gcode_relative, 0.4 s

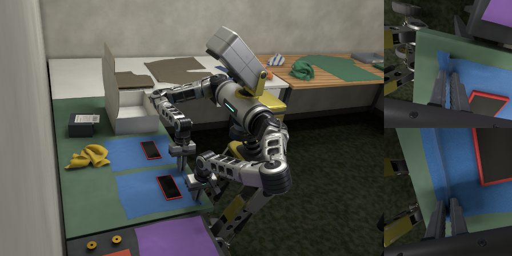R 298 -7 15, 0 18 -98, 100 -1 0, 10. L 306 179 15, 0 -18 -98, 100 0 0, 8. Base. Camera 790 1038 895, -38 -78 -50, -92 38 11

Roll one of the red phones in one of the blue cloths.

T1 G91 G1 X4.3 Y0.1 Z0.0 A0.1 B0.1 C0.1 S0.6
T2 G91 G1 X4.2 Y-0.3 Z0.0 A0.4 B0.2 C0.0 S0.0
